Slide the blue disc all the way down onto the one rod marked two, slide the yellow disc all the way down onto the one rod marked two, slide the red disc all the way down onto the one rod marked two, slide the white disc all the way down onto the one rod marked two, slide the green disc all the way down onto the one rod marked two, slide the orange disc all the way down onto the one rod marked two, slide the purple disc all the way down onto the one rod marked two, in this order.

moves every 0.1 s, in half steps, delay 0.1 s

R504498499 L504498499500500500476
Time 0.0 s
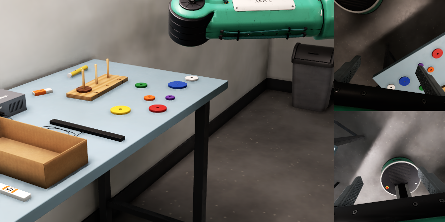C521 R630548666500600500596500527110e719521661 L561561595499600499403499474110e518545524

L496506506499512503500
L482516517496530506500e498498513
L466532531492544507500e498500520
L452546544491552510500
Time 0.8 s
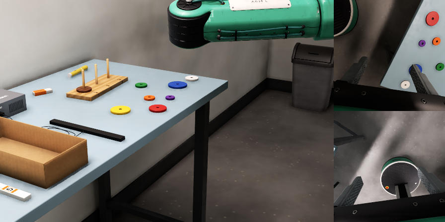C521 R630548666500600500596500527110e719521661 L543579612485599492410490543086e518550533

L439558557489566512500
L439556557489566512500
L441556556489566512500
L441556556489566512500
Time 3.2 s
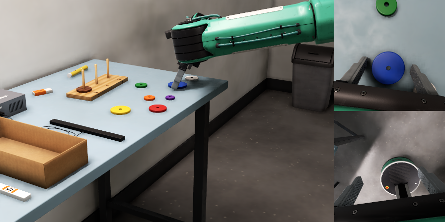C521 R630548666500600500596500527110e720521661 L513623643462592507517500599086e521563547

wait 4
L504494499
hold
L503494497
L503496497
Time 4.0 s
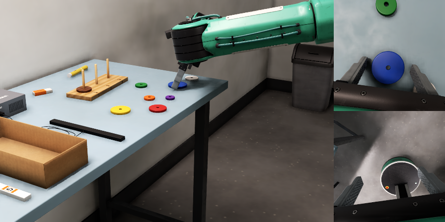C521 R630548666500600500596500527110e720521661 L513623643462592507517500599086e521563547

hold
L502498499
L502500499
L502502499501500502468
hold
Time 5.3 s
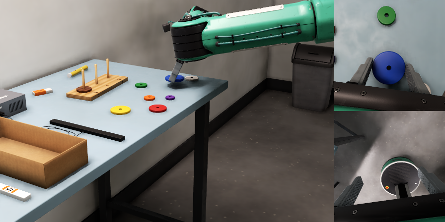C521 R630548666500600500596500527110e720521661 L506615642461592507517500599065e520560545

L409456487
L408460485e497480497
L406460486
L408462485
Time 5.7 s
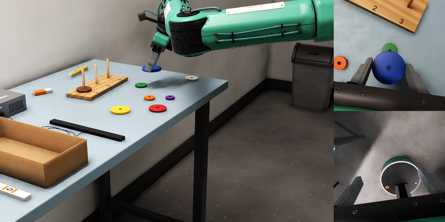C521 R630548666500600500596500527110e720521661 L485606640461592507517500599065e519555544

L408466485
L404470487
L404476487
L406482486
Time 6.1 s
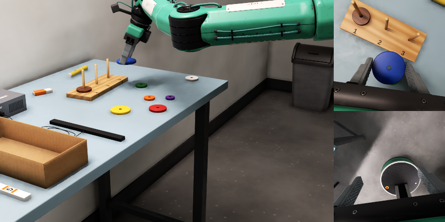C521 R630548666500600500596500527110e720521661 L464600638462592506517500599065e520554548

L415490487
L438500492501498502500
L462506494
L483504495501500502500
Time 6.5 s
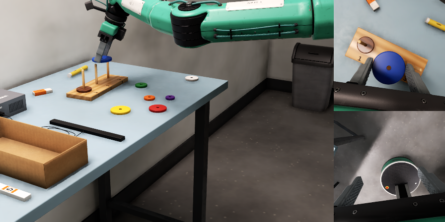C521 R630548666500600500596500527110e720521661 L448599636462592506516500599065e521554555

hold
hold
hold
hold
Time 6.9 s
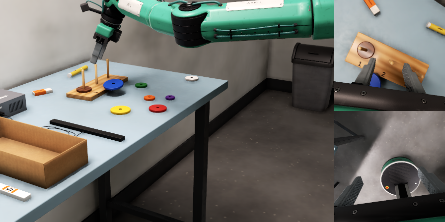C521 R630548666500600500596500527110e720521661 L446600635461592507516500599054e521554555

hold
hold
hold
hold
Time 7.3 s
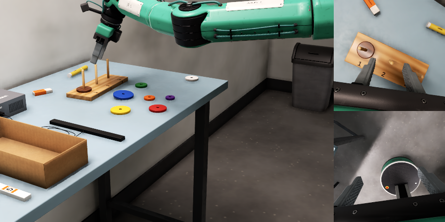C521 R630548666500600500596500527110e720521661 L446600635461592507516500599054e521554555

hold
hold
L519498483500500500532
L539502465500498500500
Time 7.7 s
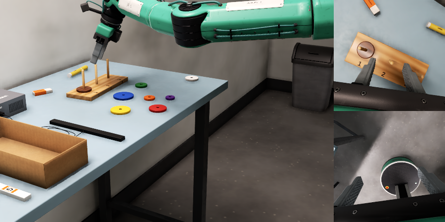C521 R630548666500600500596500527110e720521661 L447600635461592507516500599054e521554552

L559504444
L576510431500498500500
L579524428
L573538436499498498500
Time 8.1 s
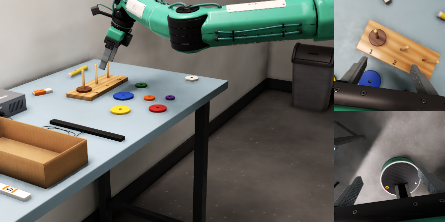C521 R630548666500600500596500527110e720521661 L459602623460592506515500599086e518552531

L554540454499496498500
L534534471
L518518483
L508504493
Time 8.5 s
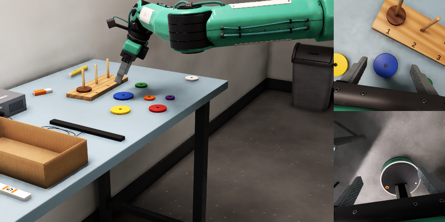C521 R630548666500600500596500527110e720521661 L469610615461592505513500599086e518550522

hold
hold
L499510498
L500524500
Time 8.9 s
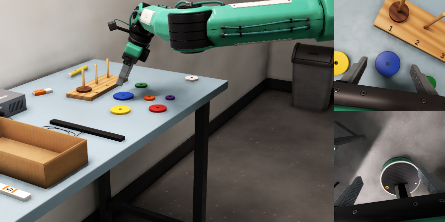C521 R630548666500600500596500527110e720521661 L469611614461592505513500599086e518550522

L500542500
L498552501
L499544498
L502528499
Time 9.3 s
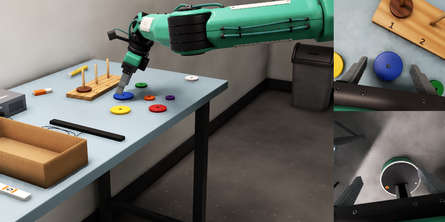C521 R630548666500600500596500527110e720521661 L469621614461592505513500599086e519553524

L504510499
L503502497
hold
hold
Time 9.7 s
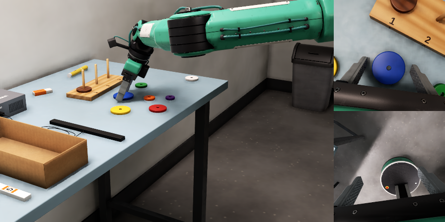C521 R630548666500600500596500527110e720521661 L469624614461592505513500599086e519553524

L502496499500500500468
hold
hold
hold
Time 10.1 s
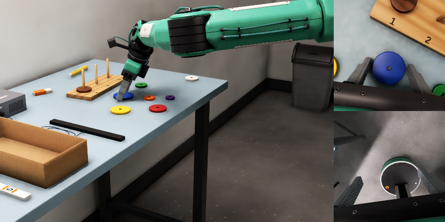C521 R630548666500600500596500527110e720521661 L469624614461592505513500599065e519553524

L502494499
L501474502
L494452506
L474434524
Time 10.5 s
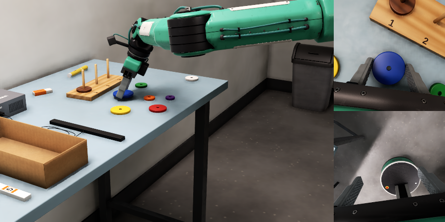C521 R630548666500600500596500527110e720521661 L468619615461592505513500599065e519553524

L455424541
L446424553e499508583
L441430556500500500500e503502594
L436444560
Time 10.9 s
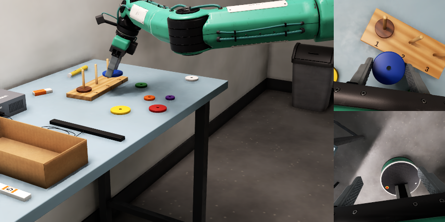C521 R630548666500600500596500527110e720521661 L456604626462593505513500599065e519554539

L434462561
L449486549
L469504532
L484506514
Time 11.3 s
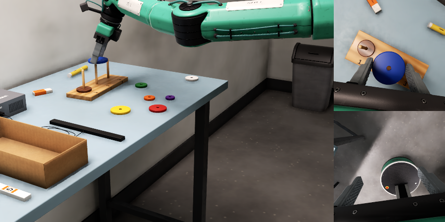C521 R630548666500600500596500527110e720521661 L445600637462592505513500599065e522554559

hold
hold
hold
L504502499
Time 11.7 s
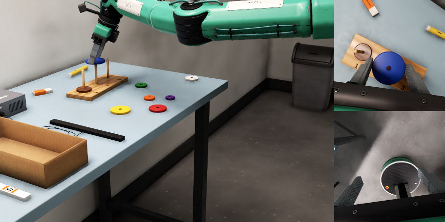C521 R630548666500600500596500527110e720521661 L444600638461592505513500599065e523554560

L504508499
L504512499
L503516497
L503526497
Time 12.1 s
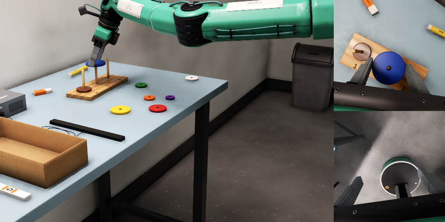C521 R630548666500600500596500527110e720521661 L444604638461592505513500599065e523555561

L504536499
L504540499
L504540499
L503540497
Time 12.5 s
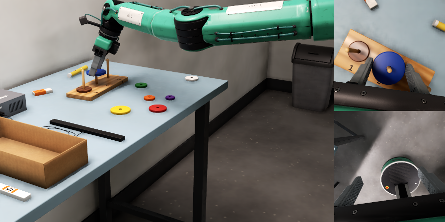C521 R630548666500600500596500527110e720521661 L444613638462592505513500599065e524559561

L503538497
L503528497
L504516499
hold
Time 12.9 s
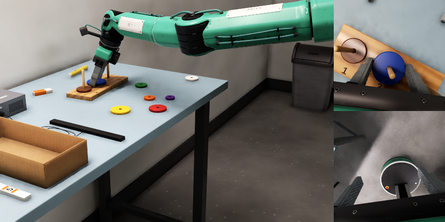C521 R630548666500600500596500527110e720521661 L444620638461592505513500599065e524562562

L504498499
hold
hold
L504498499500500500510
L504498499500500500506
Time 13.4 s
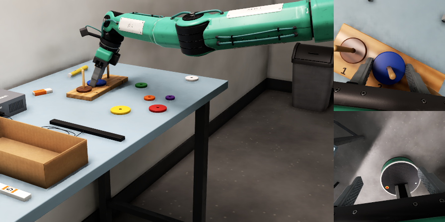C521 R630548666500600500596500527110e720521661 L444620638462592505513500599075e524562562

hold
hold
L503486497
L503466497
L506440492500498500509
